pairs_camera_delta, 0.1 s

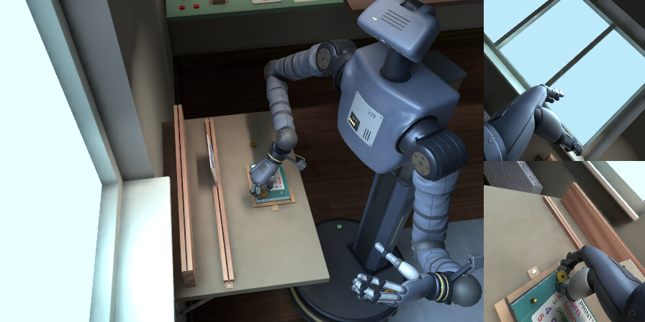R 78 112 1583, 2 65 76, -81 46 -37, 19, tips 15 30 124, 24 64 125, 6 64 125, -10 43 56, -22 42 51. L 278 220 955, -81 -51 30, 54 -44 72, 96, tips 15 12 123, 21 -106 124, 4 -106 125, -13 -107 122, -28 -104 102. Camera 1313, -2 -66 -75

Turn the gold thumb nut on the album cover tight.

R: position x=-1 y=+0 z=+0 rotation rx=+0.9 ry=+16.2 rz=+19.0 grip=-15 thumb thumb_x=+1 thumb_y=+10 thumb_z=-3 index index_x=-1 index_y=-5 index_z=-1 middle middle_x=+0 middle_y=-6 middle_z=-2 ring ring_x=+0 ring_y=+0 ring_z=+0 little little_x=+1 little_y=-1 little_z=+1 | L: position x=-1 y=+0 z=+0
